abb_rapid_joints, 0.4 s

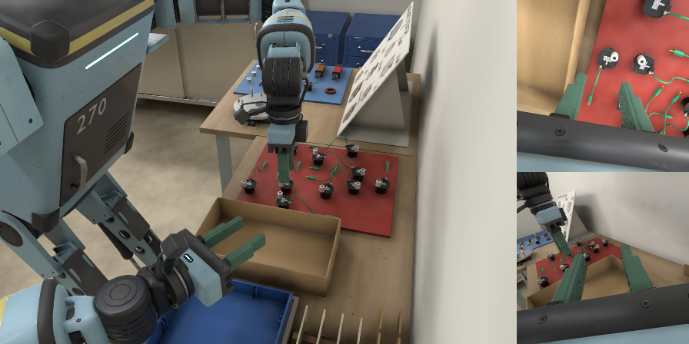R joints 25 58 -22 118 140 -25 93, 461 -191 181, 51 86 0, 86 -51 0, 43. L joints 112 28 -99 107 84 -76 -96, 456 73 113, 6 -7 -100, -7 99 -7, 41. Torso joints 442. Base. Camera 644 -654 667, -26 76 -60, 95 30 -4
T_ROB_R: MoveAbsJ [25.4,57.7,-21.6,118.3,140.3,-24.7,93.2], vmax, fine, tool0;
T_ROB_R: g_MoveTo 42.9;
T_ROB_L: MoveAbsJ [111.8,27.7,-99.3,107.0,84.1,-76.4,-95.8], vmax, fine, tool0;
T_ROB_L: g_MoveTo 41.4;
Set_torso [442.5];
Set_base [0.0,0.0,0.0];

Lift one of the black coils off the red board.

T_ROB_R: MoveAbsJ [25.3,57.7,-21.5,118.2,140.3,-24.8,93.1], vmax, fine, tool0;
T_ROB_L: MoveAbsJ [109.6,25.3,-101.7,105.4,83.3,-78.1,-95.5], vmax, fine, tool0;
